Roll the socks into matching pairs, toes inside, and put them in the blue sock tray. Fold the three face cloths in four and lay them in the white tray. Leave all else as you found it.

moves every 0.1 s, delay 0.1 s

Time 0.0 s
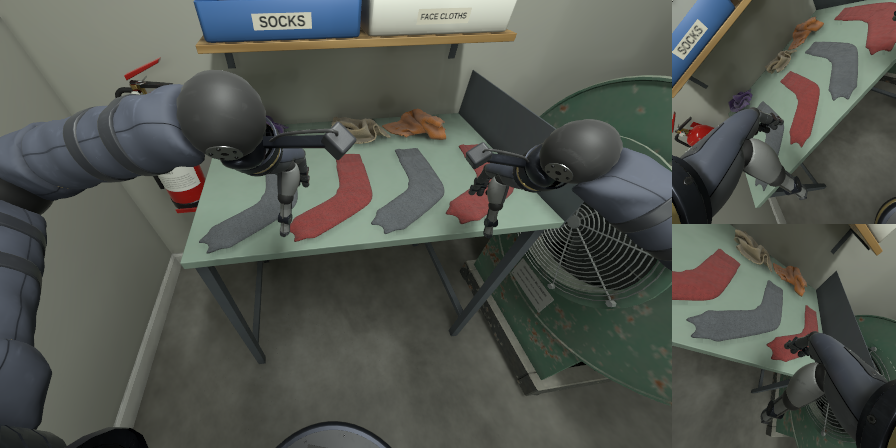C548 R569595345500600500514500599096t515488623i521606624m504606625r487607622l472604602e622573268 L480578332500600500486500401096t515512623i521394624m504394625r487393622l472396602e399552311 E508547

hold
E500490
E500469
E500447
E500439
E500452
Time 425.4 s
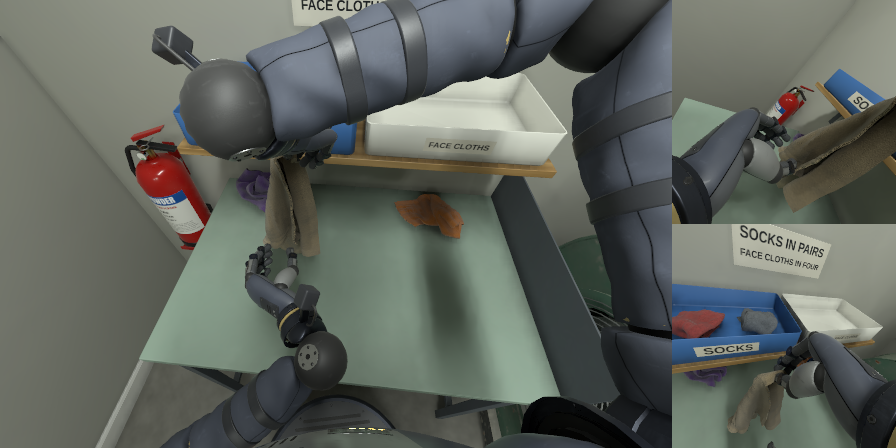C552 R480569338477590537564486575000t515541623i523554626m505555626r488547622l472549609e552516314 L470614319506526596600500494028t514475624i521432625m504432625r487432622l472430610e431635233 E494552

hold
L499500500
hold
L500500500
hold
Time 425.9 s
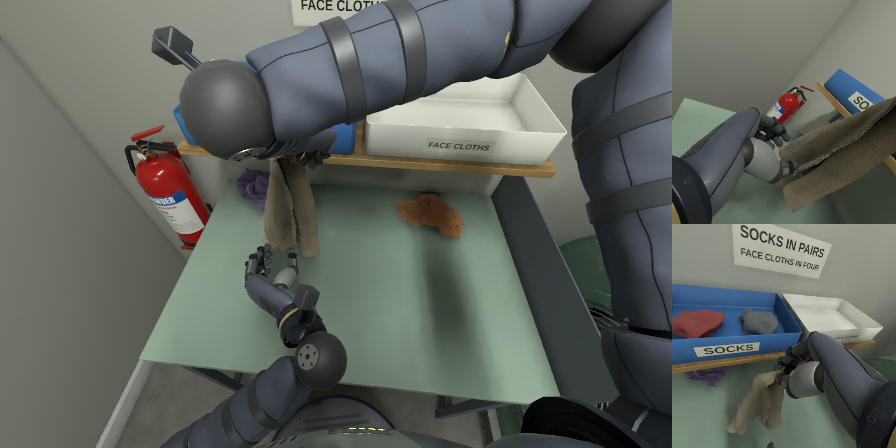C552 R480569338477590537564486575000t515541623i523554626m505555626r488547622l472549609e552516313 L469614319506526596600500494028t514475624i521432625m504432625r487432622l472430610e431635233 E494552

hold
hold
hold
hold
hold
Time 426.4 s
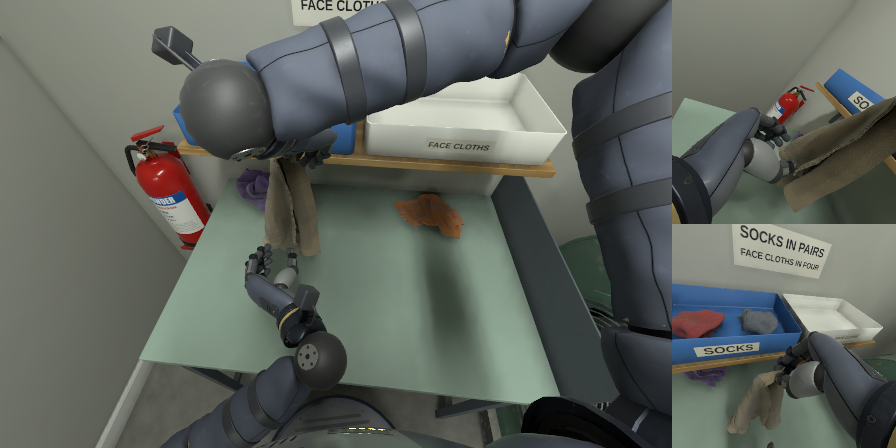C552 R480569338477590537564486575000t515541623i523554626m505555626r488547622l472549609e552516313 L470614319506526596600500494028t514475624i521432625m504432625r487432622l472430610e431635233 E494552

hold
hold
hold
hold
L502502503t501496500i500505500m500505500r500505500l501506500
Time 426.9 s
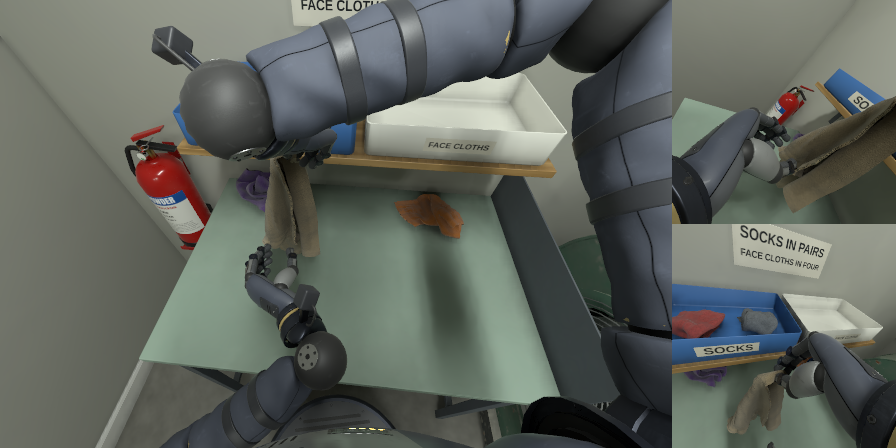C552 R480569338477590537564486575000t515541623i523554626m505555626r488547622l472549609e552516313 L470614319506526596600500494028t514475624i521432625m504432625r487432622l472430610e431635233 E494552

L505504506
L507505510t500496500i500505500r500505500
L507506512t500501500i500501500m500501500
L507506514t500494499i500503499m500502499
L506506515t500498500i500501500m500501500
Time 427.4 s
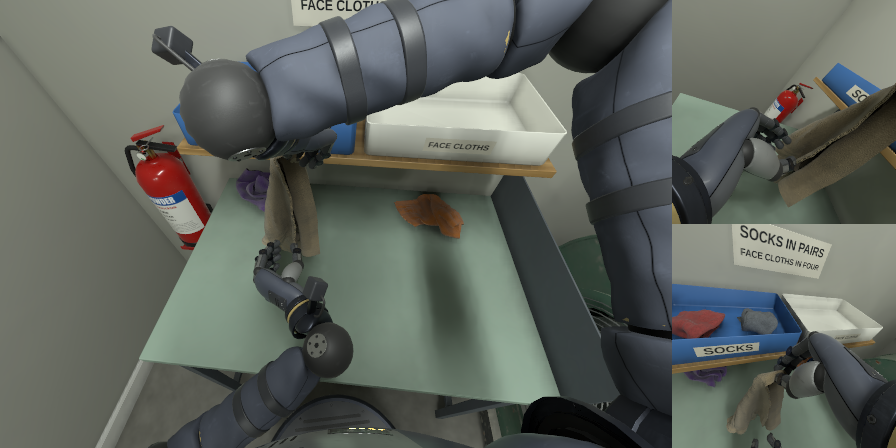C552 R480569338477590537564486575000t515541623i523554626m505555626r488547622l472549609e552516313 L473617325506526596600500494017t515469624i521438625m504438625r487437622l473435610e434635236 E494552

L504505515t500496499i500503499m500502499
L503504515t501491497i500506498m500503499
L502504516t500501500i500499500m500499500
L501503516t500503501i500497501
L500502513m500498501e500498510
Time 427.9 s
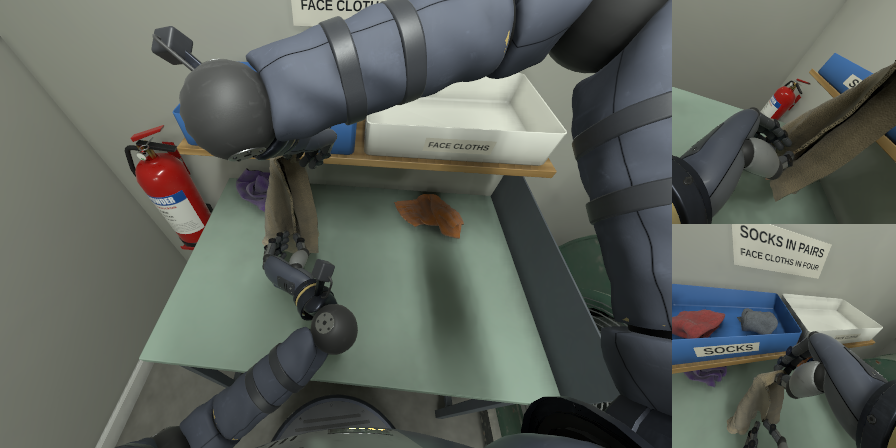C552 R480569338477590537564486575000t515541623i523554626m505555626r488547622l472549609e552516313 L474619333506526596600500494013t515467623i521439625m504438625r487437622l473435610e437634241 E494552

L500501509
hold
L500500501
hold
hold
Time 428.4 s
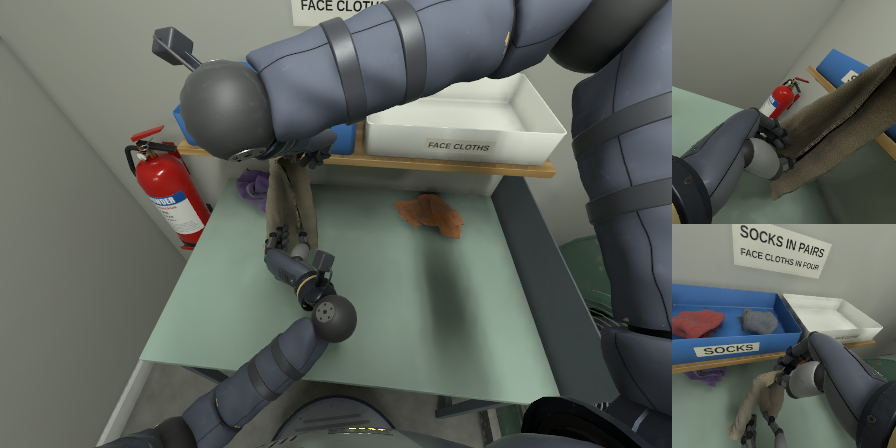C552 R480569338477590537564486575000t515541623i523554626m505555626r488547622l472549609e552516314 L474620336506526596600500494016t515469624i521438625m504438625r487437622l473435610e437634243 E494552

hold
hold
hold
hold
hold
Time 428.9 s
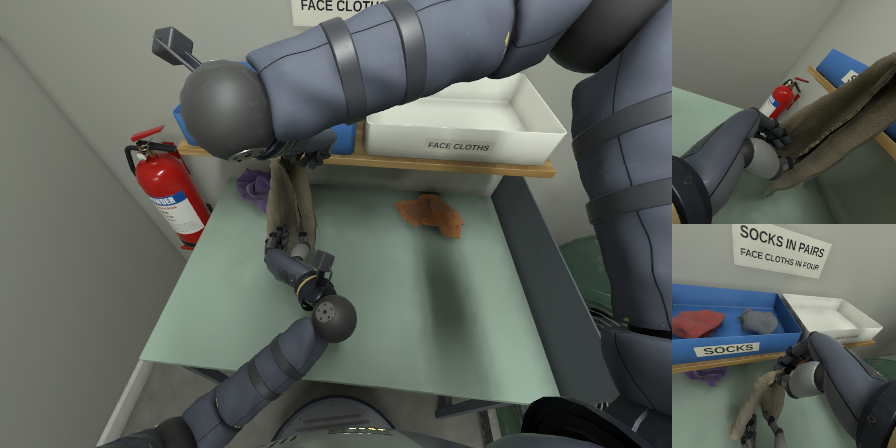C552 R480569338477590537564486575000t515541623i523554626m505555626r488547622l472549609e552516314 L474620336506526596600500494016t515469624i521438625m504438625r487437622l473435610e437634243 E494552

hold
hold
hold
hold
hold
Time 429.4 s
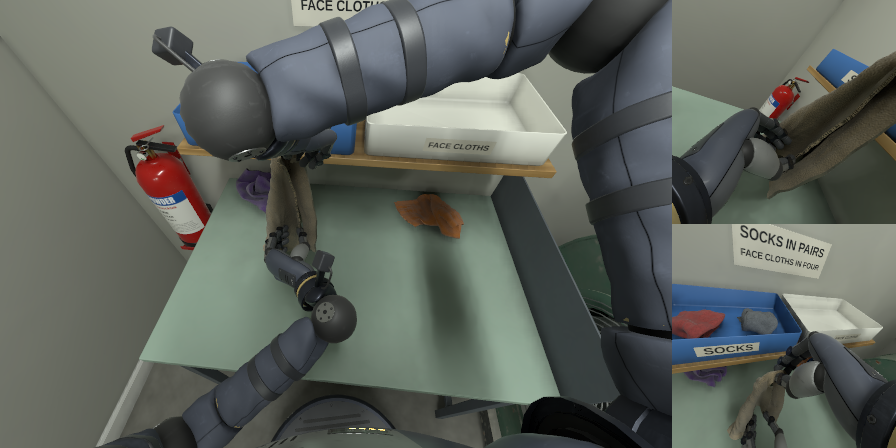C552 R480569338477590537564486575000t515541623i523554626m505555626r488547622l472549609e552516313 L474620336506526596600500494016t515469624i521438625m504438625r487437622l473435610e437634243 E494552

hold
hold
hold
hold
hold
hold
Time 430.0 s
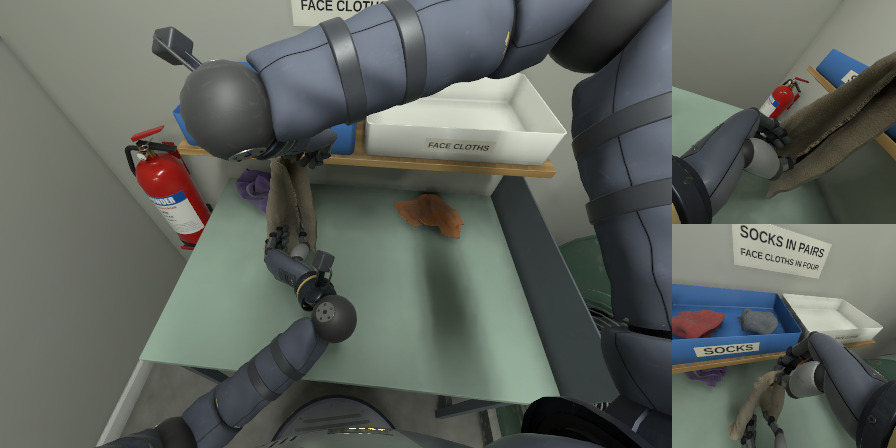C552 R480569338477590537564486575000t515541623i523554626m505555626r488547622l472549609e552516313 L474620336506526596600500494016t515469624i521438625m504438625r487437622l473435610e437634243 E494552

L500500499t500502500i500497500m500498500r500497500l500497500
Lt500511500i500489500m500489500r500490500l500491500
L500500499t500516500i500483500m500486500r500487500l500487500
L500500499m500486500r500489500l500487500
L500500498t500508500r500491500l500491499
Li500498500r500495500
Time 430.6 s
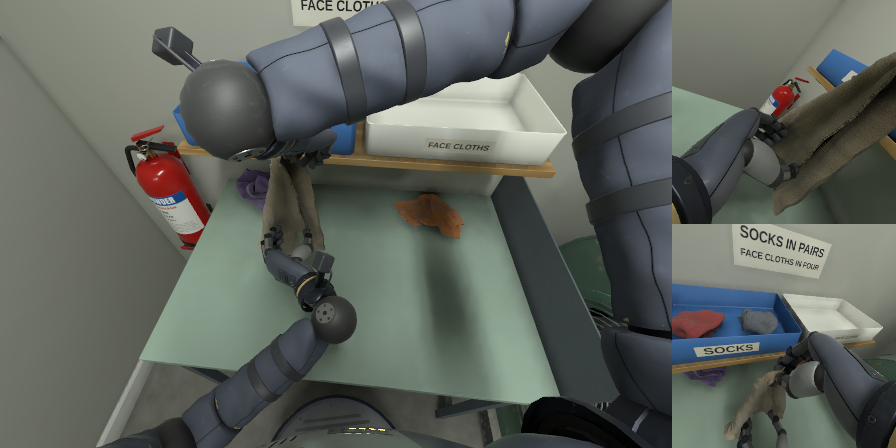C552 R480569338477590537564486575000t515541623i523554626m505555626r488547622l472549609e552516313 L474620335506526596600500494049t515485624i521421625m504421625r487422622l473420609e436634243 E494552

hold
L500499499
hold
L501500499
L501500498
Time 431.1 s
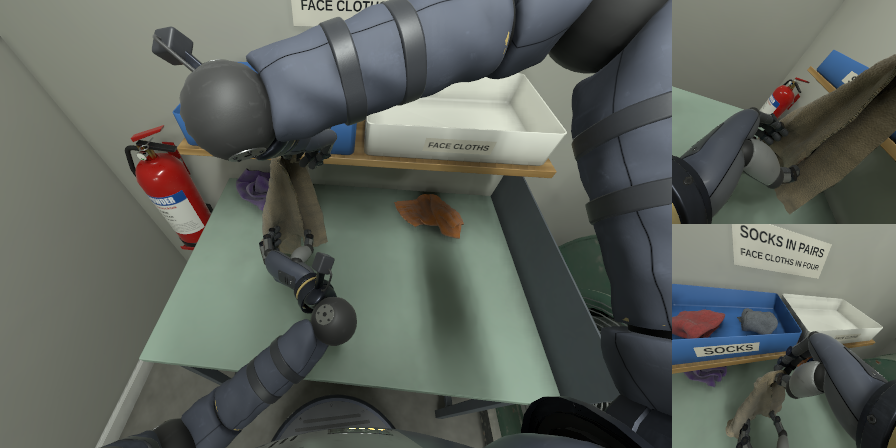C552 R480569338477590537564486575000t515541623i523554626m505555626r488547622l472549609e552516313 L474620335506526596600500494050t515486624i521421625m504421625r487420622l473419609e437634242 E494552

L501500498
hold
hold
hold
hold
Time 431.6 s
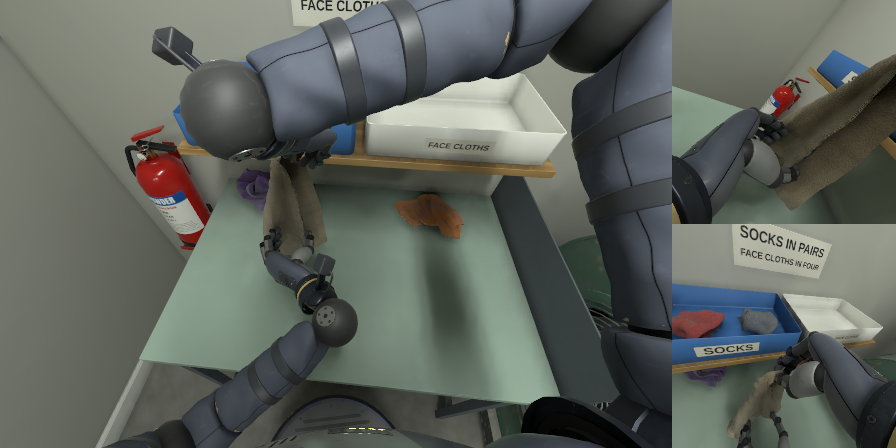C552 R480569338477590537564486575000t515541623i523554626m505555626r488547622l472549609e552516313 L474620334506526596600500494050t515486624i521421625m504421625r487420622l473419609e437634242 E494552

hold
hold
hold
hold
hold
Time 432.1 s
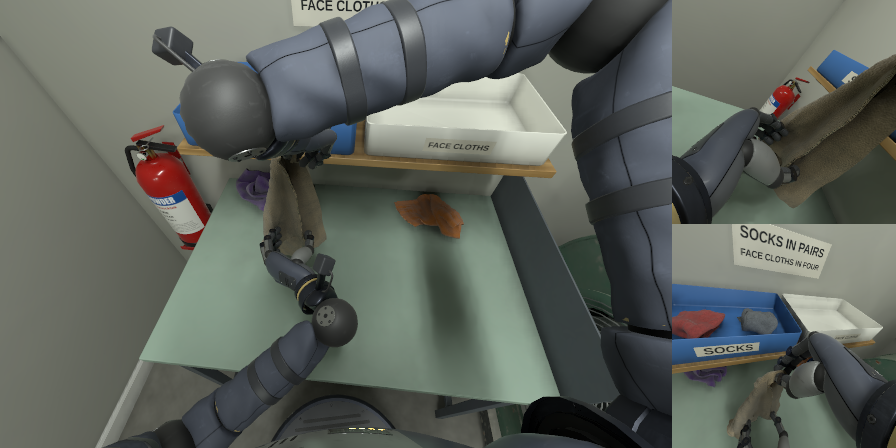C552 R480569338477590537564486575000t515541623i523554626m505555626r488547622l472549609e552516313 L474620334506526596600500494050t515486624i521421625m504421625r487420622l473419609e437634242 E494552

hold
hold
hold
L502500500t500492500i500507500m500507500r500507500l500508500
L503500501t500487500i500512500m500512500r500512500l500514500
L503500501t500488500i500512500m500512500r500512500l500513500
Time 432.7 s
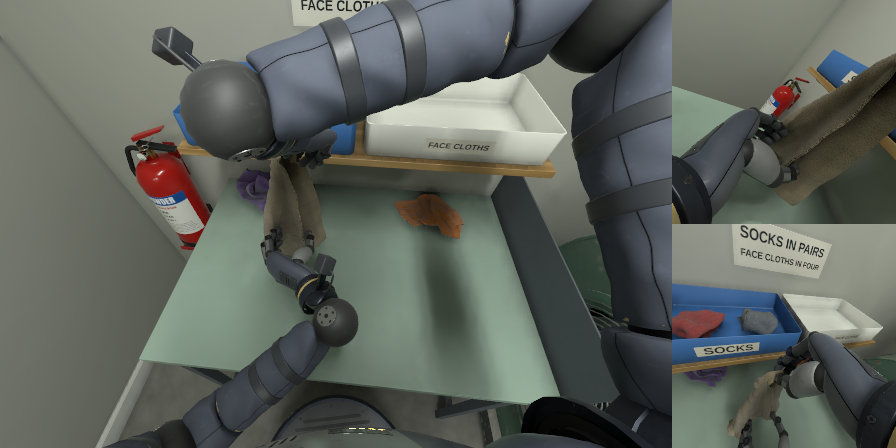C552 R480569338477590537564486575000t515541623i523554626m505555626r488547622l472549609e552516314 L475620334506526596600500494033t515477624i521429625m504429626r487429622l473429609e437634242 E494552

L503500500l500504500
L503500499t501488497i500507498m500504498r500505500l500503500
L503500499t502474491i499513496m500507497r500505500l500504500
L503500500t504466485i499518493m501510496r500505500l500505500
L504499500t503475488i499514495r500504500l500504500
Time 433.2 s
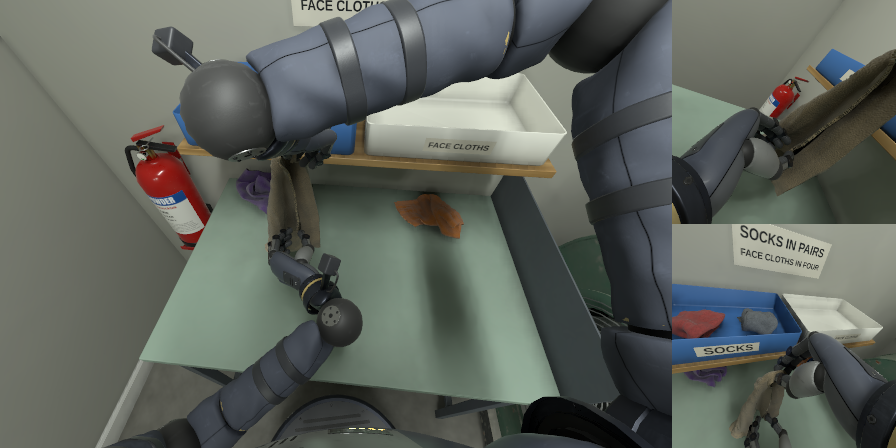C552 R480569338477590537564486575000t515541623i523554626m505555626r488547622l472549609e552516314 L477620334506526596600500494000t517452617i520444622m504439623r487437622l473435609e439634243 E494552

L504499500t502489495i500509497m500505499r500504500l500504500
L503500500t501496500i500508499m500501501r500503500l500504500
L502500500t499521509i501495503m499493504r500497500l500497500
Lt499520507
Lt499517505
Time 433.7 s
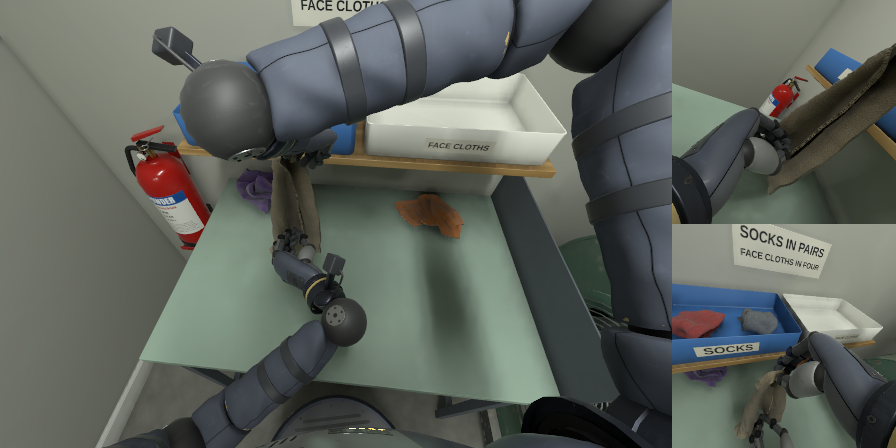C552 R480569338477590537564486575000t515541623i523554626m505555626r488547622l472549609e552516313 L478620334506526596600500494013t515466624i521438625m504437625r487437622l472435609e440634243 E494552

hold
Li500499500
hold
hold
hold
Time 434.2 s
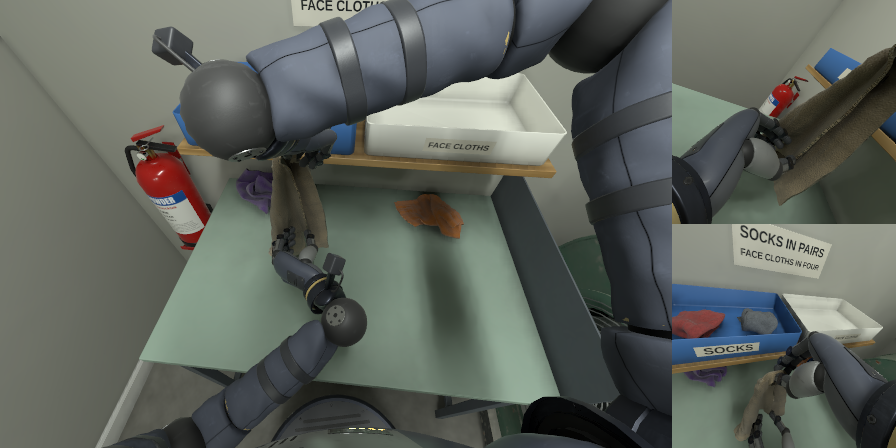C552 R480569338477590537564486575000t515541623i523554626m505555626r488547622l472549609e552516313 L478620334506526596600500494018t515470624i521437625m504436625r487436622l472434609e440634243 E494552

hold
hold
hold
hold
hold
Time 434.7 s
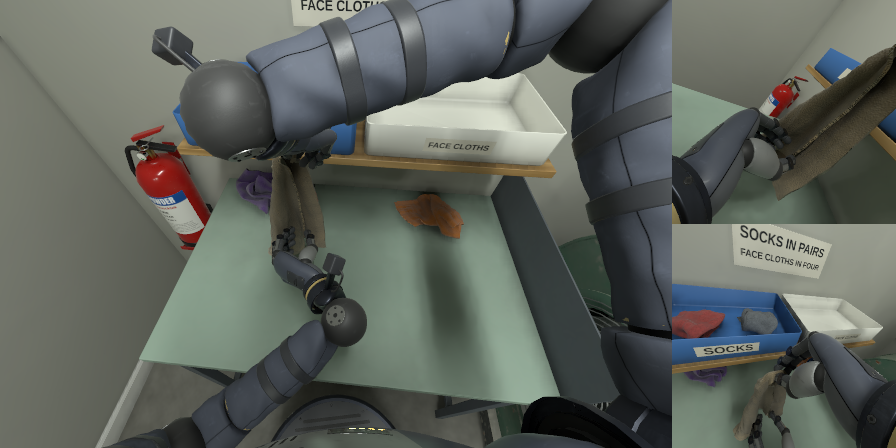C552 R480569338477590537564486575000t515541623i523554626m505555626r488547622l472549609e552516313 L478620334506526596600500494018t515470624i521437625m504436625r487436622l472434609e440634243 E494552

hold
hold
hold
hold
hold
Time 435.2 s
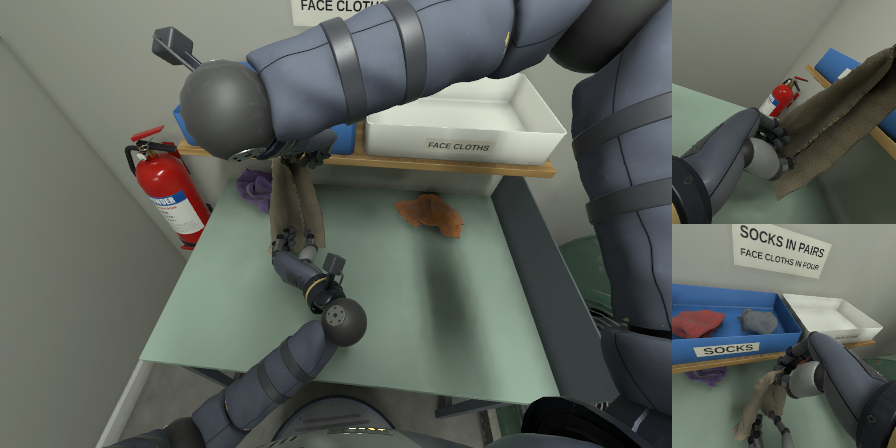C552 R480569338477590537564486575000t515541623i523554626m505555626r488547622l472549609e552516313 L478620334506526596600500494018t515470624i521437625m504436625r487436622l472434609e440634243 E494552

hold
hold
hold
hold
hold
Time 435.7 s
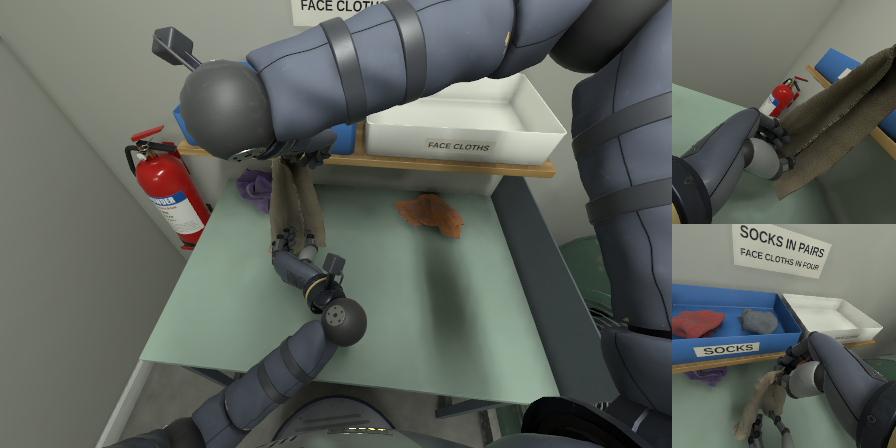C552 R480569338477590537564486575000t515541623i523554626m505555626r488547622l472549609e552516313 L478620334506526596600500494018t515470624i521437625m504436625r487436622l472434609e440634243 E494552

hold
hold
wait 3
R501500500500498500500 L497497489500502500500t500507500i500493500m500493500r500493500l500493500
R502500500500495500500 L494495477501505500500t500511500i500489500m500489500r500490500l500489500
R503499499500491501500 L491494470501508500500r500490500
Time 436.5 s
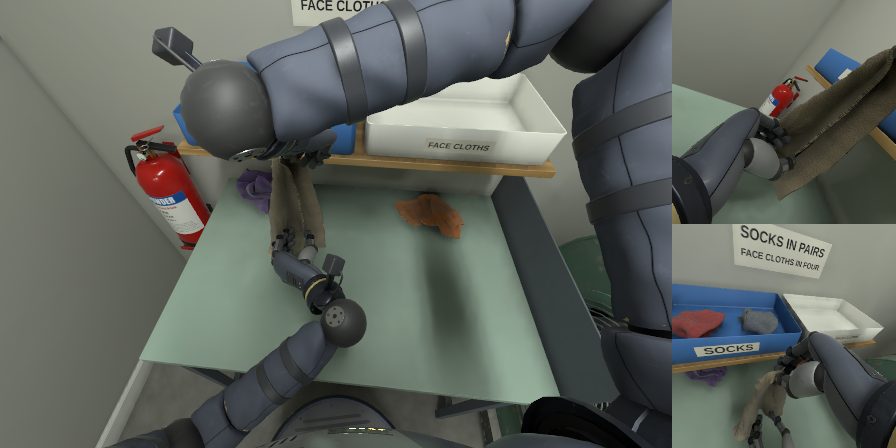C552 R480569338476590537563486577000t515541623i523554626m505555626r488547622l472549609e554516313 L477619331508526596600500492024t515473624i521434625m504433625r487433622l472431609e436635239 E494552

R503499498500488501500 L489494470501510499500
R505500499500486500500 L487497478501512499500
R505501499500483500500 L485501487501515500500e450489487
R505501499500481500500 L483502492501516500500e444484491
R506501498501481500500 L481502493501516499500
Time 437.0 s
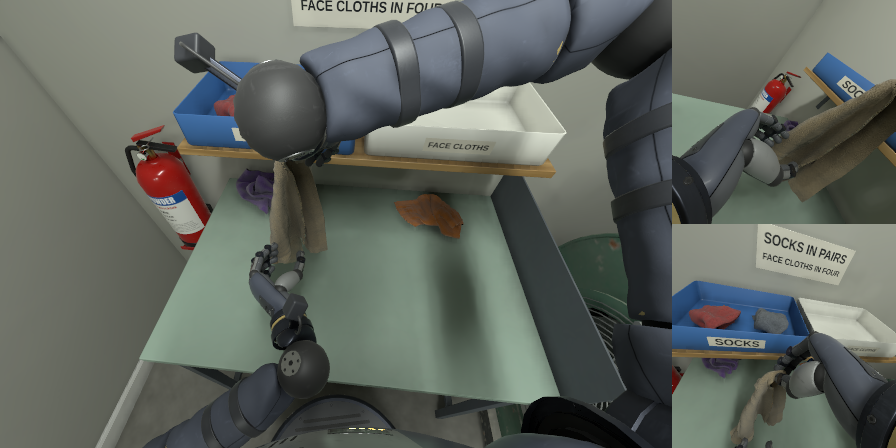C552 R482569338466590528538486591000t516540623i523554626m505554626r488547622l472549609e567518313 L470618319532524592594500467040t515480624i521426625m504425625r487425622l472423609e413630230 E494552

R506501496501481500500 L479503494501516499500
R506502494500481499500e530506494 L479503495501516500500
R506502495500482499500 L479503497501516500500
R506502495500482500500 L479503498501516500500
R506503495500481500500 L479503499501516499500
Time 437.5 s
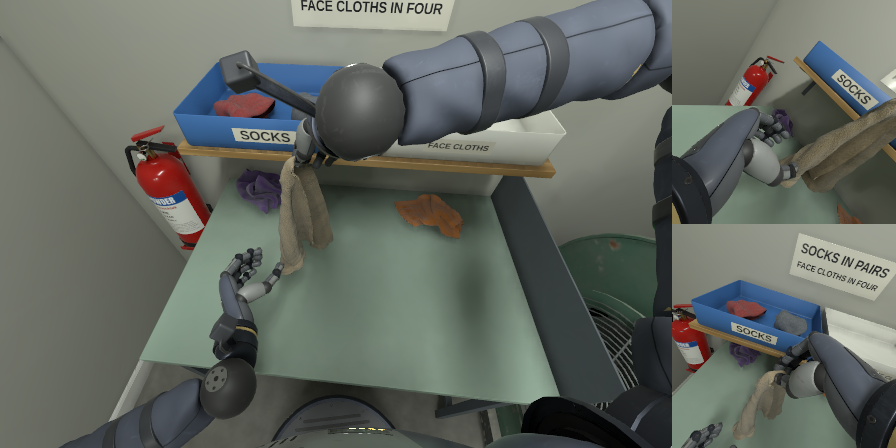C552 R485571335459590516505485599000t516540623i523555626m505554626r488547622l472549609e584523310 L461619317558522578580500441040t515481624i521426625m504425625r487425622l472423609e384612226 E494552

R506502495501481500500 L481504500501516499500
R505502495501481500500 L483504502501515500500
R504502496500481500500e523507489 L485503502500515500500
R504502497500481500500e521507489 L486502503500514500500
R504501497500482500500 L487503504500512499500
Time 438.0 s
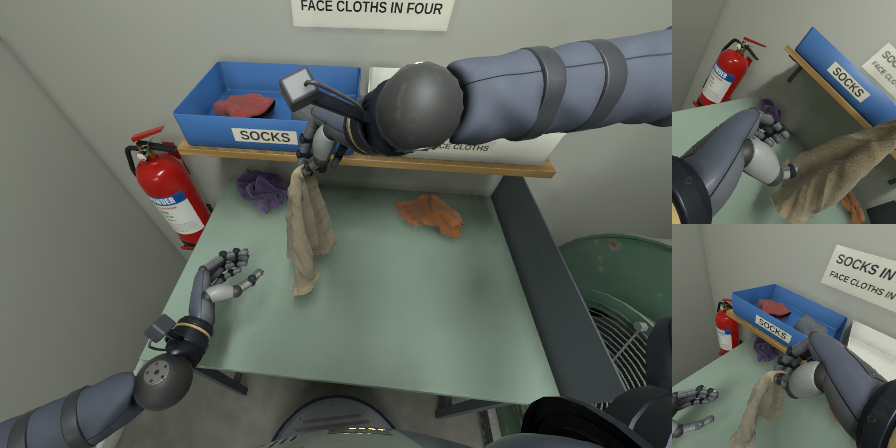C552 R487572332457590503474484595000t517540623i523555626m505553626r488547622l472549609e597528305 L453621316576521561563500422040t515481624i521426625m504425625r487425622l472423609e368591225 E494552

R504501496500482500500 L488503506501511499500
R504502496500481500500 L489503507501512500500
R504502497501481500500 L489502508500512500500
R504501497501481500500 L489502509500511499500
R503501497501481501500 L489502510500511499500
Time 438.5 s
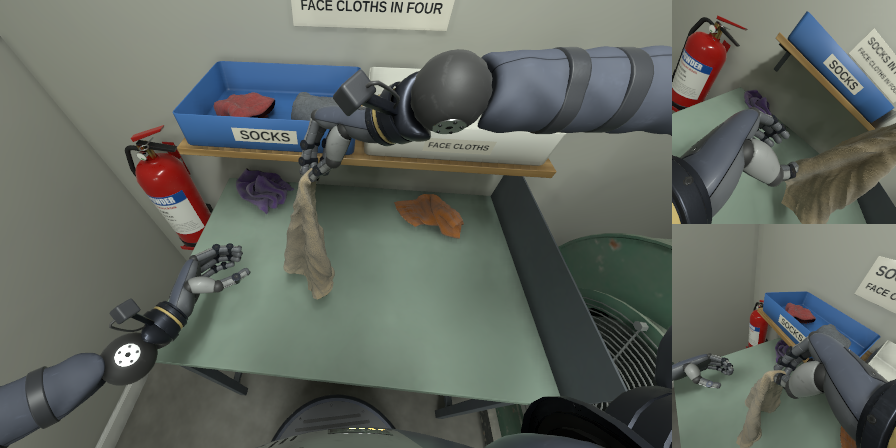C552 R489572330458590489443483581000t517540624i523555626m505553625r488547622l472549609e604533302 L447622319588520543544500410040t515481624i521426625m504425625r487425622l472423609e365584225 E494552

R503501497501481501500 L490503511500511499500
R503502497501481500500 L491503512500511500500
R503502498501481500500 L492504512500511500500
R503501497501481500500e497513505 L493503512500512499500
R503501497500481500500 L494503512500512499500
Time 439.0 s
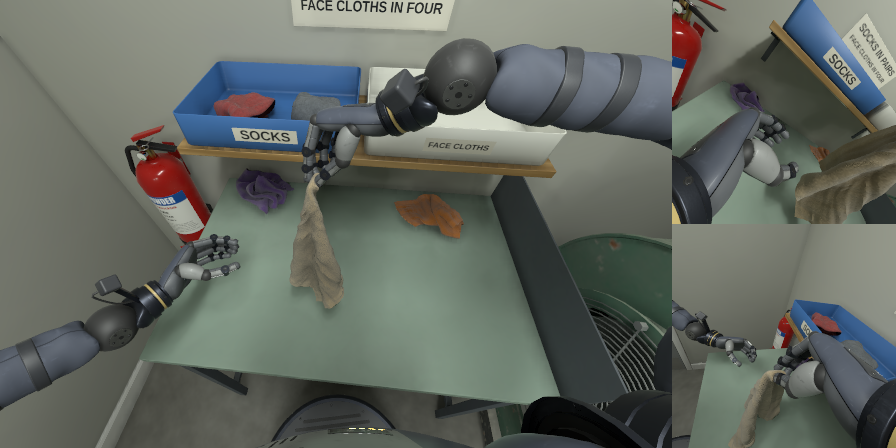C552 R491573327464590476418482554000t517540624i523555626m505553625r488547622l472549609e605539303 L442624325596518522523500403040t515481624i521426625m504425625r487425622l472423609e364580233 E494552

R502501496501481500500 L495503511500512499500
R501502496501481500500 L496502510500512499500
R501501496501481500500 L498502510500512499500
R502501496500481500500 L499503510500511500500
R502501496500481501500 L501503508500511500500
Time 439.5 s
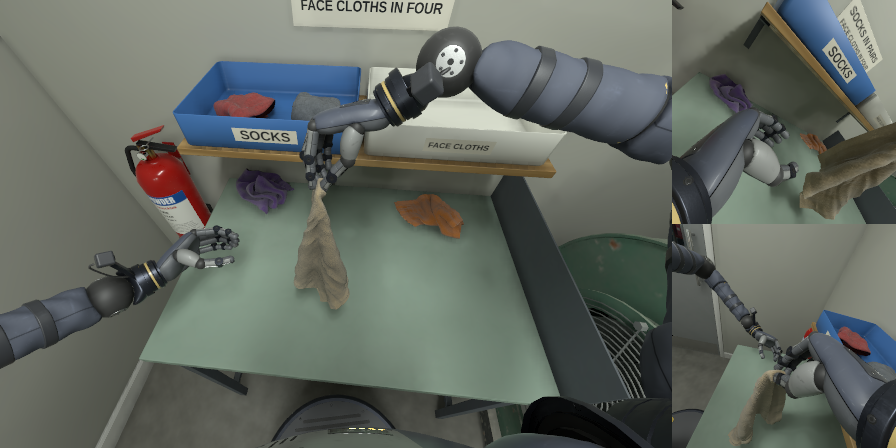C552 R492574325474590466404481522000t518540624i523555626m505552625r488547622l472549609e600547307 L441626330598517501501500400040t515481624i521426625m504425625r487425622l472423609e365578245 E494552

R501501497500481501500e487507509 L503503508499511499500
R501501497501481501500 L505503508499510499500
R501501497501481500500 L507503507500510499500
R501501496500481500500 L509503507500510499500
R501501496500481500500 L511503507500510499500
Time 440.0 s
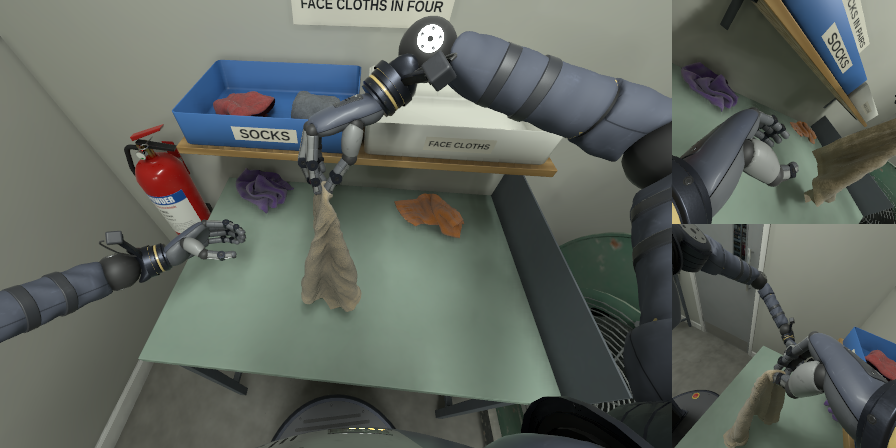C552 R493574323485590460402480491000t518540624i523555626m505552625r488547622l472549609e592550313 L443627333597516484484500401040t515481624i521426625m504425625r487425622l472423609e369579256 E494552

R501501496501481500500 L513503507500510500500
R500501496501481500500 L515503506500510500500
R500501496500482500500e479500509 L517503506500510499500
R500501496500482501500t502535481e480499508 L517503506500509499500
R500501497500485501500 L514503505500507499500
